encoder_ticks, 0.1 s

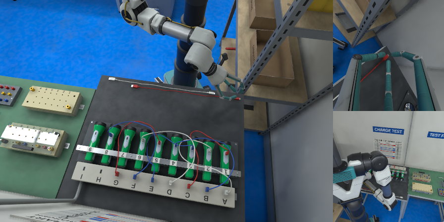R joints -17 11 -27 121 25 -61 27, 389 36 841, 37 61 -70, 92 -15 36, 21, tips 0 -17 200, 15 9 200, -15 8 200. Torso joints 518. Base. Camera 668 -429 1594, -39 17 -91, 40 92 0
1857,2179,1736,3425,2334,1352,2359,21,0,-17,200,15,9,200,-15,8,200,518,0,0,2048

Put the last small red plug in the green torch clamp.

1855,2177,1737,3419,2334,1363,2356,21,0,-17,200,14,9,200,-14,8,200,518,0,0,2048
